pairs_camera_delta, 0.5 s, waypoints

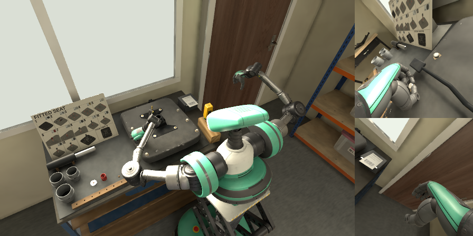R 407 -220 1454, 9 64 76, -40 -68 62, 55, tips 15 12 125, 21 82 126, 4 82 126, -13 83 122, -28 85 109. L -244 146 1380, -4 68 73, 99 -8 12, 0, tips 18 -36 104, 20 -54 106, 6 -45 63, -10 -43 56, -22 -41 51. Base. Camera 1914, 2 -71 -71

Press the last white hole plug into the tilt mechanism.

R: position x=+0 y=+0 z=-1 rotation rx=+0.1 ry=+0.0 rz=+0.0 grip=+1 thumb thumb_x=+0 thumb_y=+0 thumb_z=+0 index index_x=+0 index_y=+0 index_z=+0 middle middle_x=+0 middle_y=+0 middle_z=+0 ring ring_x=+0 ring_y=+0 ring_z=+0 little little_x=+0 little_y=+0 little_z=+0 | L: position x=-1 y=+2 z=+1 rotation rx=-0.3 ry=+0.3 rz=-0.3 grip=+1 thumb thumb_x=+1 thumb_y=-14 thumb_z=-7 index index_x=+2 index_y=+13 index_z=-7 middle middle_x=+0 middle_y=+0 middle_z=+1 ring ring_x=+0 ring_y=+0 ring_z=+0 little little_x=+1 little_y=+0 little_z=+1 | base forward=+0 left=+0 turn_left=+0.0
